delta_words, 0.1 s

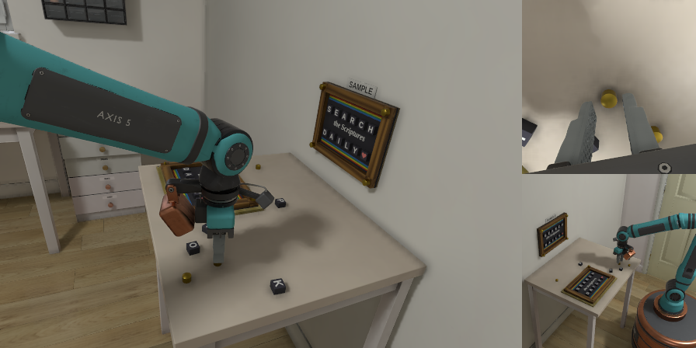R -47 430 500, 0 100 0, 15 0 -99, 28. Camera 1246, 4 45 89, 100 -9 0

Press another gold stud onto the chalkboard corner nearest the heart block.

R down 9 tipaway 0
